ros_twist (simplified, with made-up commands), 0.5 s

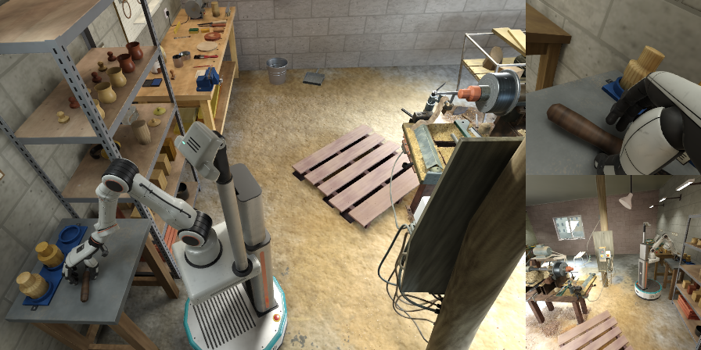R 596 -200 30, 24 19 -95, 97 -10 23, 51, tips 21 29 177, 30 101 178, 6 101 178, -17 102 172, -39 105 155. Base. Camera 104 814 1387, -28 -63 -72, -89 45 -5

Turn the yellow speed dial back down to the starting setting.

twist: {linear: {x: 0.000, y: 0.000, z: 0.105}, angular: {x: 0.04, y: -0.02, z: -0.02}}
gripper: {position: 0.048}
thumb: {thumb_x: 0.000, thumb_y: 0.006, thumb_z: 0.000}
index: {index_x: 0.000, index_y: 0.000, index_z: 0.000}
middle: {middle_x: 0.000, middle_y: 0.000, middle_z: 0.000}
ring: {ring_x: 0.000, ring_y: 0.000, ring_z: 0.000}
little: {little_x: 0.000, little_y: 0.000, little_z: 0.000}
cmd_vel: {linear: {x: 0.000, y: 0.000}, angular: {z: 0.000}}
